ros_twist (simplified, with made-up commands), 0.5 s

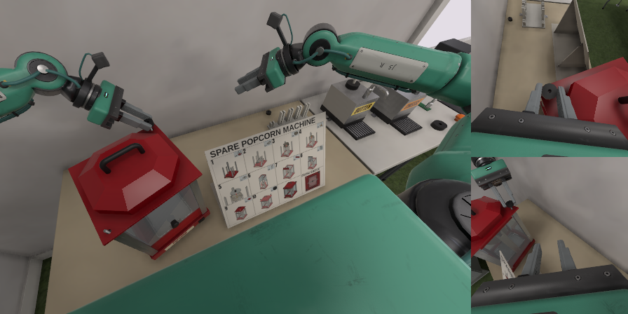R 544 -236 370, 47 67 -57, 82 -58 0, 30. L 569 40 315, -13 -66 -74, -98 20 0, 26. Base. Head -24 54. Camera 121 -31 675, 54 -24 -81, -41 -91 0

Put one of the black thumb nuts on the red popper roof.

right_twist: {linear: {x: 0.000, y: 0.001, z: 0.000}, angular: {x: 0.00, y: 0.00, z: 0.00}}
right_gripper: {position: 0.030}
left_twist: {linear: {x: -0.006, y: 0.001, z: -0.001}, angular: {x: 0.00, y: 0.00, z: 0.00}}
left_gripper: {position: 0.000}
cmd_vel: {linear: {x: 0.000, y: 0.000}, angular: {z: 0.000}}
head: {pan: 0.00, tilt: 0.00}
